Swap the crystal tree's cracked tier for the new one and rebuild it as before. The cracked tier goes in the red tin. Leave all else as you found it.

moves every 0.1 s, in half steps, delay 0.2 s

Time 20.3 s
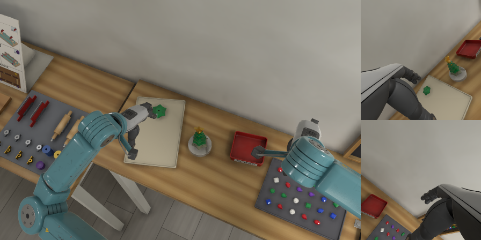C564 R551697324500600500549500587096t515488623i521606624m504606625e594667256 L454727353500600500451500413096t515512623i521394624m504394625e395719296

hold
R500494500e500506504 L500494500
R498480498e498510510 L500480498e502486500
R498462498e493506514 L498462498e504472500
R500448498e490496512 L498450498e502456500
R500444498e486490509 L500444500e500446502
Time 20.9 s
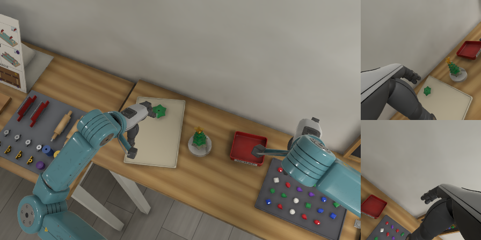C564 R551694323500600500549500587096t515488623i521606624m504606625e594668257 L454724353500600500451500413096t515512623i521394624m504394625e395718296

R500448500e484486507 L502448500e498446502
R500460502e488486506 L500458502e498456498
R500464502e488490508 L500462502e500460498
R500466502e488494508 L500466502e500462496
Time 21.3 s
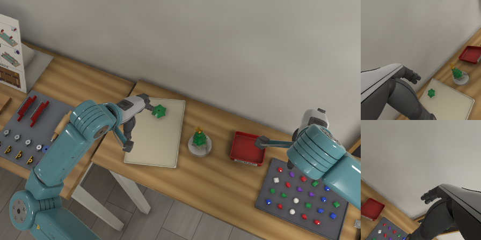C564 R551683323500600500549500587096t515488623i521606624m504606625e591666259 L454713353500600500451500413096t515512623i521394624m504394625e395707296

R502480502e488506510 L502478500e502474496
Re492514508
hold
hold
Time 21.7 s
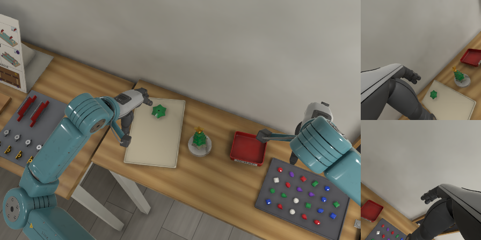C564 R551678323500600500549500587096t515488623i521606624m504606625e588664261 L454707353500600500451500413096t515512623i521394624m504394625e395700295

hold
hold
hold
Ri499500500m500493500
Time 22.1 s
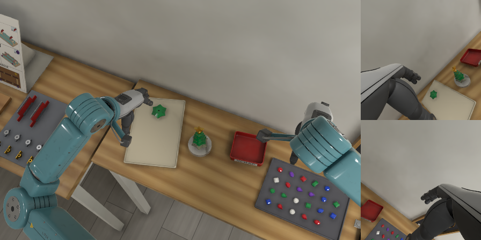C564 R551678324500600500549500587096t515488623i521606624m504606625e588666261 L454707353500600500451500413096t515512623i521394624m504394625e396700295

Ri497500500m500467494
Ri495500500m501444473
Ri495500500m502448456
Rm502470460
Rm501491476
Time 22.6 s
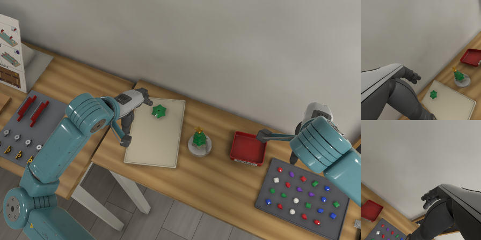C564 R551678324500600500549500587086t515488623i518605624m504574619e588666261 L454707353500600500451500413096t515512623i521394624m504394625e396700295

Rm500498492
Rm500499494
hold
B501504500
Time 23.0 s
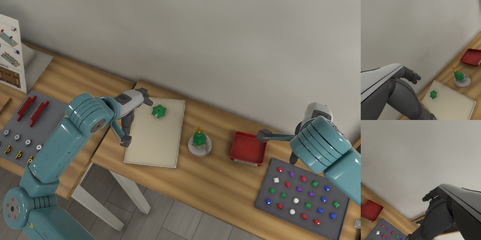C564 R551678324500600500549500587072t515488623i515605624m506544578e588666261 L454707353500600500451500413096t515512623i521394624m504394625e396700295

B502513501
B504526502
B506538503
B507549504
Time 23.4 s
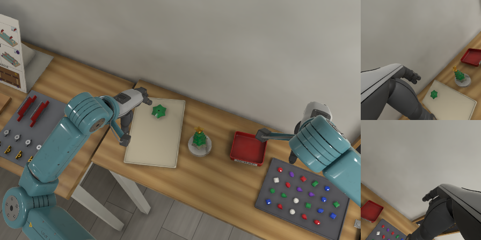C564 R550678325500600500549500587072t515488623i515605624m506543574e586666263 L453707354500600500451500413096t515512623i521394624m504394625e394700297

L496502504 B508556505
B509560505
B509561505
B509559505
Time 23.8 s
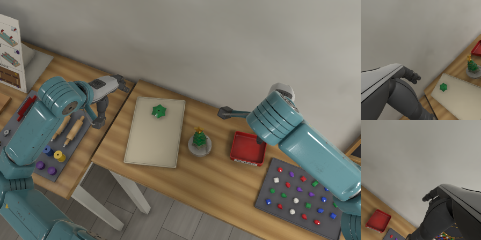C564 R532678338500600500548500588072t515488623i515605624m506543574e569666276 L435707366500600500452500412096t515512623i521394624m504394625e377700308

B508555505
B507547504
B505537503
B504525502
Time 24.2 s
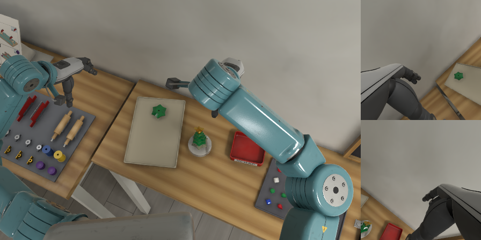C564 R509678355500600500547500588072t515488623i515605624m506543574e547666293 L411707382500600500453500412096t515512623i521394624m504394625e354700322

B502513501
hold
hold
hold
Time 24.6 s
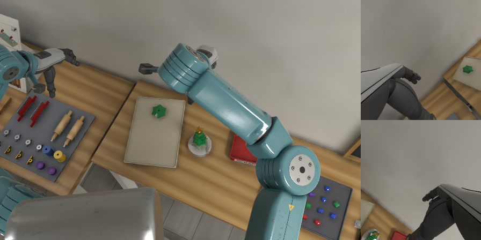C564 R498678363500600500546500589072t515488623i515605624m506543574e537666301 L400707389500600500454500411096t515512623i521394624m504394625e344700329

hold
hold
hold
hold
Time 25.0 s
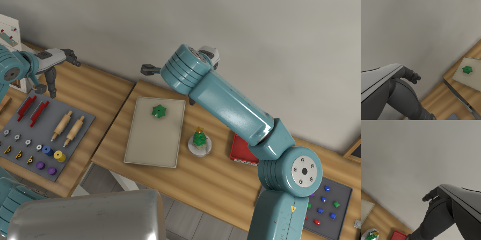C564 R499678362500600500546500589072t515488623i515605624m506543574e537666301 L401707388500600500454500411096t515512623i521394624m504394625e344700328

hold
E489507
E467522
E446535
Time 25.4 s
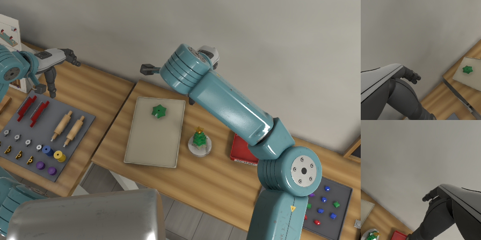C564 R499678362500600500546500589072t515488623i515605624m506543574e537666301 L401707388500600500454500411096t515512623i521394624m504394625e344700328

E442538
E458527
hold
hold
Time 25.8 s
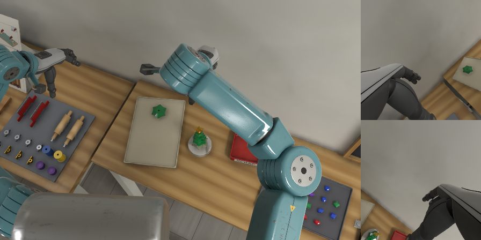C564 R499678362500600500546500589072t515488623i515605624m506543574e537666301 L401707388500600500454500411096t515512623i521394624m504394625e344700328

hold
hold
hold
hold
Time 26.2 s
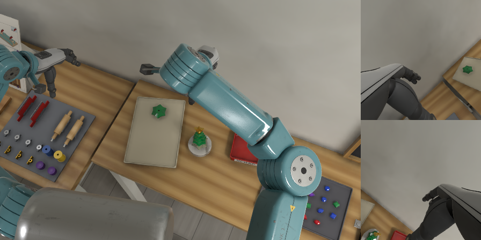C564 R499678362500600500546500589072t515488623i515605624m506543574e537666301 L401707388500600500454500411096t515512623i521394624m504394625e344700328

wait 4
R500508500500498500500t500502501i500492502 L508504499500500498500
R498518498502496500500t500507502i500487502e515502495 L517506495499500496500
R497536496504494499500t500512501i500484501e525508491 L535512491497500492500
R495552497506492499500t500512501i500488500e532514488 L552518486496500489500
R493572497508488499500t500510500i500490500e538514485 L572526483493502485500
R493586495508486497500i500488500e543510480 L583532478492502481500
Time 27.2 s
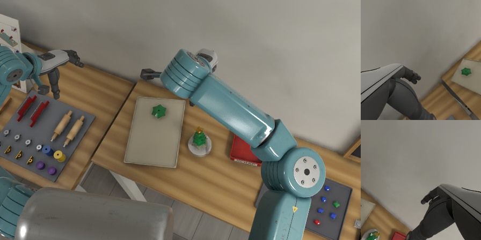C564 R498681362501600501544499590060t515493624i515593626m506543574e540667300 L404708387503600499454500411096t515512623i521394624m504394625e344700329

R493598493508484497500e541516480 L591534477492500479500
R493602493510484498500t500502498i500496500e532536486 L595536474492500477500
R491604494510484498500t500507499i500498500e526554489 L597536474492502477500
R491604494510482498500t500510500e524562487 L597536476492502477500
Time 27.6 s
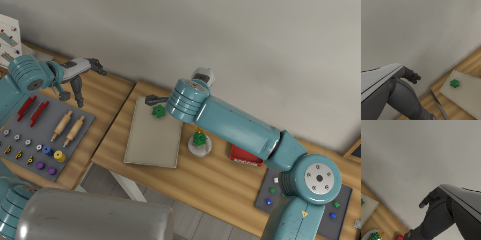C564 R497699361503600507535492593042t515504625i515579626m506543574e548670297 L421715383515599494454501411096t515512623i521394624m504394625e348703332

R493600493510482498500t500506500e520566486 L597536476492500479500
R493594493510484498500t500508500i500490499m500500499e516568485 L597536476492500479500
R495580493508488499500t500501500i500499500m500501500 L595542474492502477500
R493562495508490499500t500504500i500501500 L591548477489502476500
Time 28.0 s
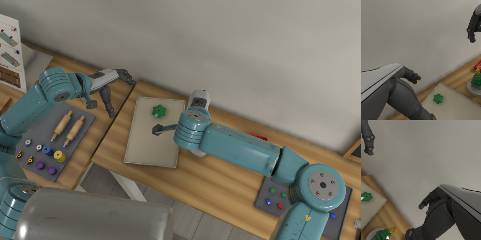C564 R495720360503599515523485596033t515512625i515577626m506543574e553682294 L442722377530595488453503412096t515512623i521394624m504394625e358714336

R496542499506492499500m500500501 L585558478489500476500
R498528498 L580566479491500475500
L568580481492500477500
R500504500 L558588485492500479500
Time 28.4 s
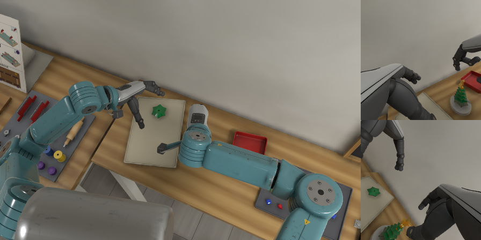C564 R494734359503598520515480597029t515516625i515576625m506544574e554691292 L462732372545587481453504412096t515512623i521394624m504394625e370727335

L546594487492500479500
L539594489492500479500
L529584493495500483500
L521568494495500487500
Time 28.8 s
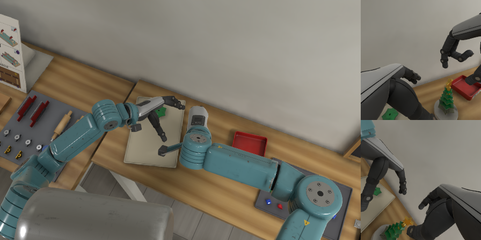C564 R494736359503598520515479597028t515517625i515576625m506543575e554692291 L475749368558578475454506412096t515512623i521394624m504394625e376738325

L514546497496500491500
L510528498497500494500
L504514499
hold
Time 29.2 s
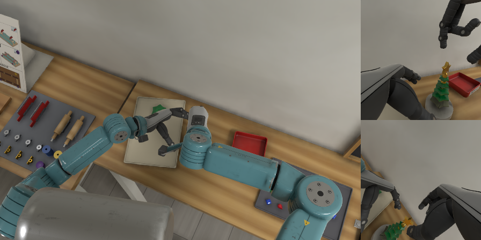C564 R494736359503598520515479597028t515517625i515576625m506543575e554692291 L481763367566570472454507411096t515512623i521394624m504394625e378742319

hold
hold
R500508500 L504504499t500499500
R502518500 L511510496t500492503i500505502m500503501
R502530502500502500500 L523518492t500498501i500502501m500502500
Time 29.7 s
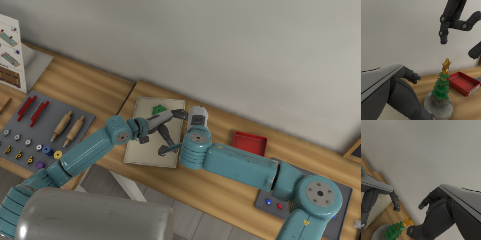C564 R494735359503598520515479597028t515517625i515576625m506543575e554692291 L481765367566569472454507411096t515512623i521394624m504394625e379743318

R502538502500504500500 L530526488t500492502i500504501m500502500
R500540502 L534534486t500484503i500508502m500505500
R500536500 L536536485t500499500i500499500m500499500
R500530500 L534534488t500506499i500496499m500501500
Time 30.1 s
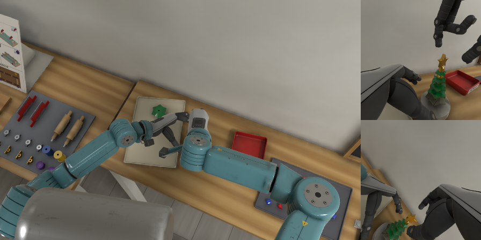C564 R494741360503598520516480597028t515517625i515576625m506543575e554696291 L485769365566569472454507411096t515508624i521398625m504396626e382745317

R500522500e502506498 L530530488i500493498
R500512500 L521522490
L513514494
L506508497
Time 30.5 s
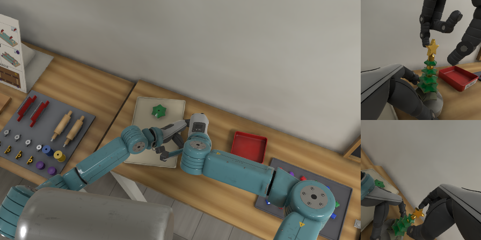C564 R494747360503598520517479596028t515517625i515576625m506543575e553699290 L492776363566569472454507411093t515507625i521399626m504397626e389747315

hold
hold
Lt500496500i500498499m500502499
Lt500494500i500500499m500504500
Lt500494500i500500499m500505500
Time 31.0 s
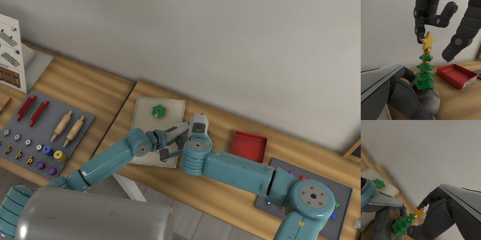C564 R494748360503598520517479596028t515517625i515576625m506543575e553699291 L494778362566569472454507411095t515509624i521401626m504398626e390748314

Lt500495500m500506500
Lt500494500i500497498m500505500
Lt500494500m500505500
Lt500494500i500492498m500500501
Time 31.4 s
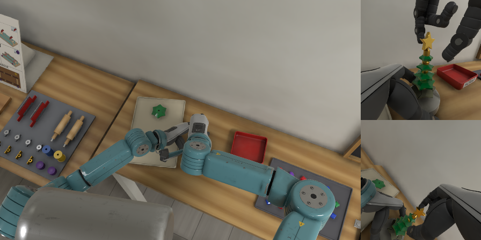C564 R494748360503598520517479596028t515517625i515576625m506543575e553699291 L494778362566569472454507411083t515502624i521405627m504403625e390748314

Lt500494500m500499500
Lt500495500
Lt500495500
Lt500499500
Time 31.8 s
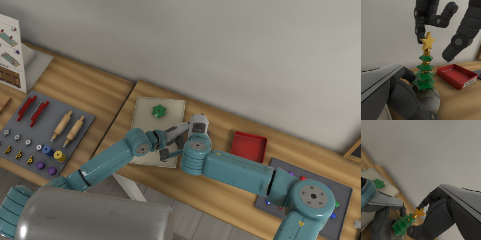C564 R494748360503598520517479596028t515517625i515576625m506543575e553699291 L494778362566569472454507411079t515495624i521400626m504404626e390748314

Lt500488500i500507502m500505500
Lt501475498i500516504m500509500
Lt502466495i500522504m500513500
hold
L498506502t502468493i499516501m500516499
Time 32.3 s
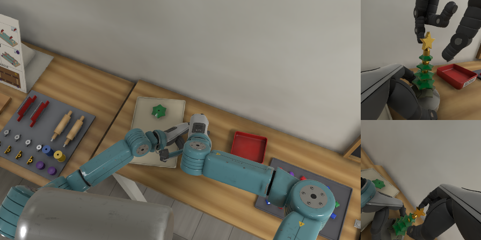C564 R494748360503598520517479596028t515517625i515576625m506543575e553699291 L494778362566569472454507411072t516490624i521403627m504403625e390748314

L496514503500500500500i498513501m501518499
L494518503
L493522505
L493522505
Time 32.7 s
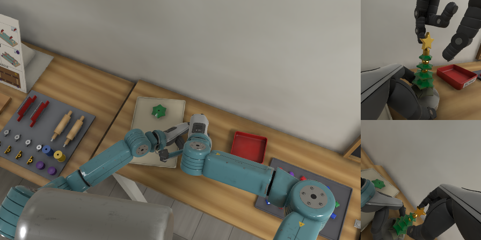C564 R494748360503598520517479596028t515517625i515576625m506543575e553699291 L494778362567569472454509411067t516488625i522410628m504402625e390748314

hold
Lt498469494
hold
hold
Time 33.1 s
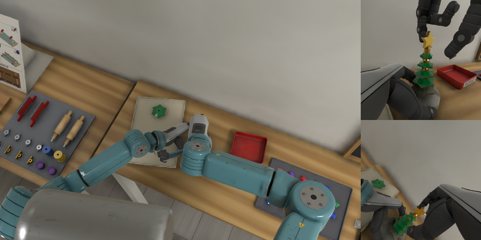C564 R494748359503598520517479596028t515517625i515576625m506543575e553699290 L494778362568568472454510412067t518488625i523409628m505403625e389748314

hold
hold
R503502506
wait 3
R490502502 Lt497469494m501518499
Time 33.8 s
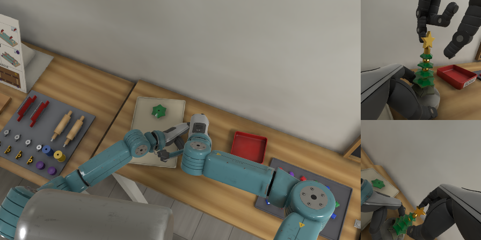C564 R494748360503598520517479596028t515517625i515576625m506543575e553699290 L494778362568568472454510412067t518488625i523410628m505403625e389748314

R482502501
R476500492
R478500482
R491500471
R504502469
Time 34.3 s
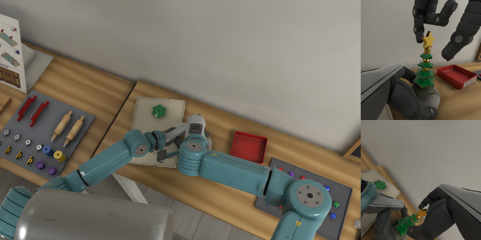C564 R491748359503598520517479596028t515517625i515577625m506543575e551700292 L494778362568568472454510412067t518488625i524410628m506403625e389748314

R520502476
R530502486i500497500e527492483
R535500502
R533500516i499498500 Lt496469493i496511500
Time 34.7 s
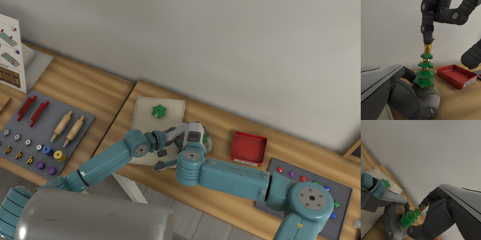C564 R491748353503598521516479596029t515517625i516578626m506543575e553701290 L494778362568568472454510412067t518488625i524410628m506403625e389748314

R524500528
R510502535i499502500
R494502536
R479500530i499504500
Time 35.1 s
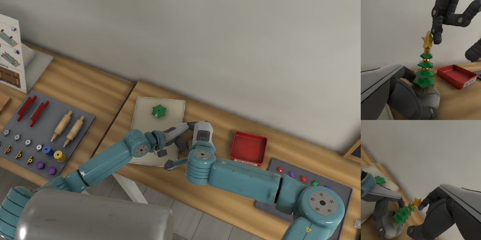C564 R497748355503598520516479596027t515517625i516573625m506543575e557699287 L494778362568568472454510412067t518488625i524410628m506402625e389748314

R469500518
R466502504i500503500
R469502487e484500511
R479502475
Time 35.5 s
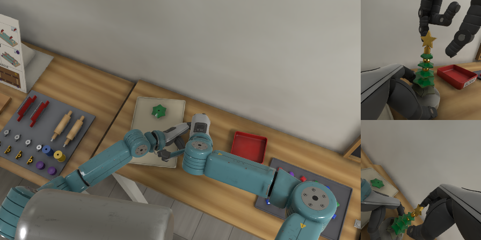C564 R495747360503598520517479596028t515517625i514577625m506543575e553699291 L494778362568568472454510412067t518488625i524410628m506402625e389748314

R495500470
R509502470i500497499
R522502478
R532502488i500496499
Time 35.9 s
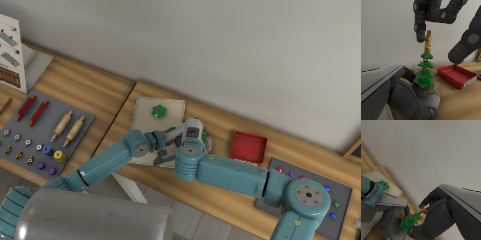C564 R490747356503598521517479596030t515517625i515580626m506543575e551700291 L494778362568568472454510412067t518488625i524410628m506402625e389748314

R536500506
R532500519i500499500
R520500531i500501501
R507502535e492490510 Lt495470493i495511501m501519499
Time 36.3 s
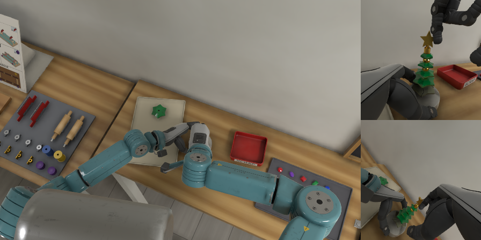C564 R495748352503598521516479596027t515517625i515575624m506543575e556700288 L494778362568568472454510412067t518487625i524409628m506402625e389748314

R490502534i500503501
R477502529
R468500514i500503501
R465500500
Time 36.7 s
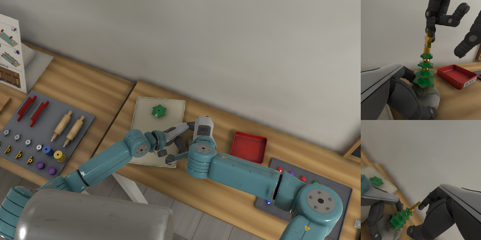C564 R497748358503598520517479596027t515517625i515575625m506543575e556698289 L494778362568568472454510412067t518488624i523409628m506402625e389748314

R471500485i500501500
R481502475
R497502470i500498499
R513502471i500496500
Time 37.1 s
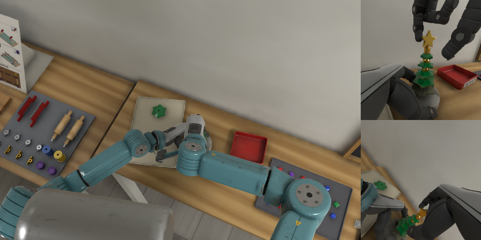C564 R491747359503598520517479596030t515517625i515580626m506543575e551699292 L494778362568568472454510412067t518488624i523409628m506402625e389748314

R525502479i500496500e526492485
R533502492i500496500
R534500508i500497499
R530500521
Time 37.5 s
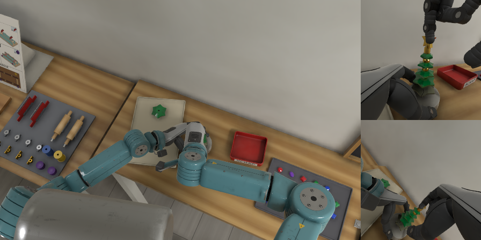C564 R492747353503598521516479596029t515517625i515578626m506543575e554700289 L494778362568568472454510412067t518487624i523409628m506402625e389748314

R518500531
R505502538i499502500
R488502535i499504501
R474502525
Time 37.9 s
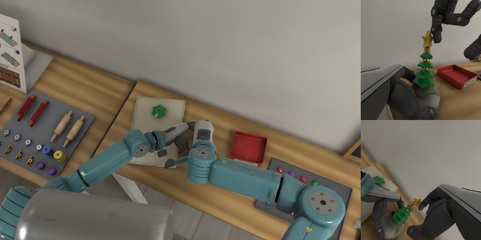C564 R498747355503598520517479596026t515517625i516573625m506543575e557699288 L494778362568568472454510412067t518487624i523409628m506402625e389748314

R465500510i500504501
R465500496
R474502482e489500508
R485502472
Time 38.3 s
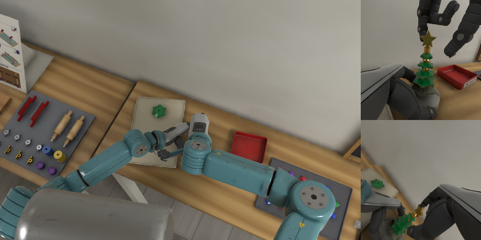C564 R494747360503598520517479596029t515517625i514578626m506543575e552699291 L494778362568568472454510412067t518487624i523409628m506402625e389748314

R500500469
R515502471i500497499
R527502483i500496499
R534502496
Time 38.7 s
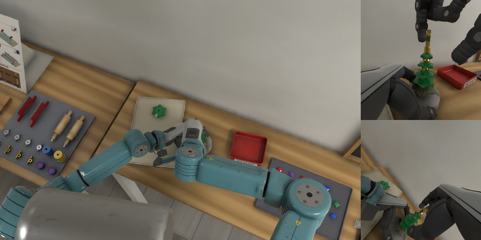C564 R490747355503598521517479596030t515517625i515580626m506543575e552699291 L494778362568568472454510412067t518487624i523409628m506402625e389748314

R535502512i500498500
R527502524
R514502532
R501500536i499502500e488490512
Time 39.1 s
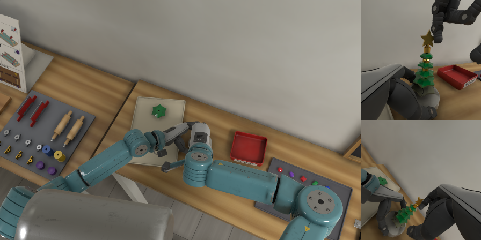C564 R496747353503598521516479596027t515517625i515575625m506543575e557699288 L494778362568568472454510412067t517487624i523409628m506402625e389748314

R483500532i499503500
R474500523
R474502511i500503500
R482502503i500502500
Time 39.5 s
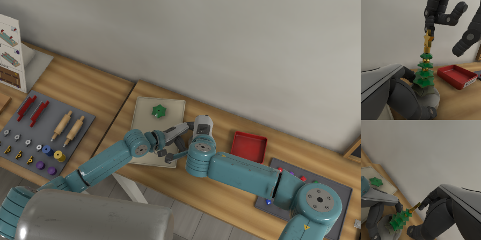C564 R497747359503598520517479596027t515517625i515574625m506543575e555698289 L494778362568568472454510412067t517487624i523409628m506402625e389748314

R500500502
R513500504
R515500503500502500500i501499501
R509502504498506500500
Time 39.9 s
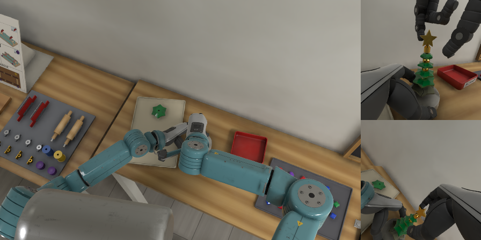C564 R493747360503598520517479596029t515517625i514579625m506543575e552699291 L494778362568568472454510412067t517487624i523409628m506402625e389748314

R503502506496512501500
R499500506494518503500i500499500 Li495510501m502520499
R499500508492524503500
R500500510491528504500
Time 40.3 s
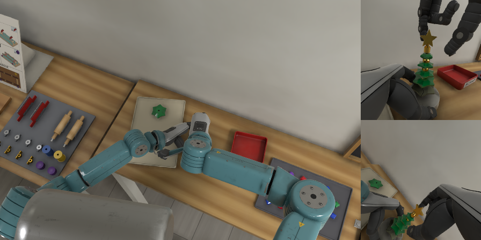C564 R495747360504598519521481596029t515517625i515578626m506543575e552699291 L494778362568568472454510412067t517487624i523409628m506402625e389748314

R502500510491532504500e469496520
R502500510491532506500
R500498510491534506500
R500498510491534504500t500503500i500496500
